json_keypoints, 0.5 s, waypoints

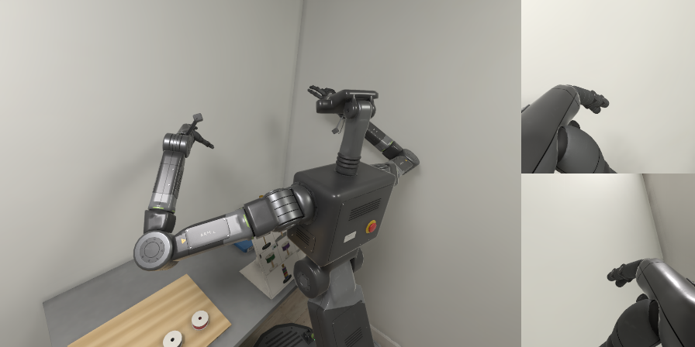R 485 -336 710, 99 4 13, -11 76 64, 96, tips 15 -12 123, 23 106 124, 6 106 125, -10 40 66, -22 39 60. L 467 269 565, 40 -80 -44, -89 -25 -37, 96, tips 15 12 123, 23 -106 124, 6 -106 125, -10 -40 67, -21 -39 59. Base. Camera -401 576 828, 75 -52 -41, -54 -84 6
{"right": {"points": [365.8, -340.7, 694.4, 491.2, -380.2, 672.7, 478.2, -291.8, 746.7], "thumb": [15.0, -12.3, 123.0], "index": [23.3, 105.5, 124.3], "middle": [5.9, 106.1, 125.3], "ring": [-10.2, 40.2, 66.4], "little": [-21.7, 39.1, 60.1]}, "left": {"points": [418.6, 365.7, 617.4, 415.2, 255.1, 543.1, 519.0, 283.8, 586.2], "thumb": [15.1, 12.3, 123.0], "index": [23.2, -105.5, 124.3], "middle": [5.9, -106.1, 125.3], "ring": [-10.2, -40.1, 66.6], "little": [-21.0, -39.2, 59.3]}, "base": [0.0, 0.0, 0.000]}

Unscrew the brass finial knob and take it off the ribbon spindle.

{"right": {"points": [458.7, -258.9, 704.3, 536.9, -190.4, 620.9, 564.4, -183.0, 733.3], "thumb": [14.9, -11.9, 123.1], "index": [23.1, 105.6, 124.3], "ring": [-10.2, 40.4, 66.7], "little": [-21.4, 39.1, 60.1]}, "left": {"points": [419.6, 366.6, 616.8, 416.1, 255.9, 542.6, 519.9, 284.6, 585.6], "thumb": [15.1, 12.0, 123.1], "index": [23.1, -105.6, 124.3], "middle": [6.0, -106.2, 125.3], "ring": [-10.3, -40.5, 66.5], "little": [-20.7, -39.1, 59.3]}}
